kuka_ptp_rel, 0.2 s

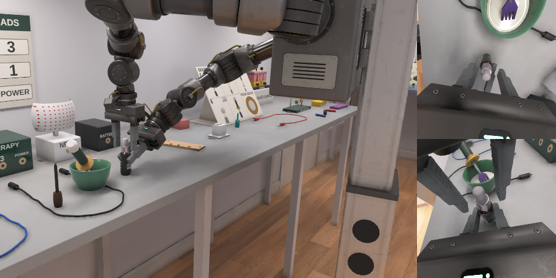R joints 67 6 -106 74 -9 0 70, 550 161 50, 18 83 -52, 98 -21 0, 30. L joints 96 17 -120 89 -62 6 -111, 550 165 92, 0 0 -100, 100 -7 0, 52. Torso joints 813. Base. Camera -108 1044 403, 40 -88 -26, -91 -42 4

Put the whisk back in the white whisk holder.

R: GRIP(0.0)
L: PTP_REL {A1 2.66, A2 1.14, A3 1.21, A4 2.18, A5 -1.62, A6 1.50, A7 0.75}
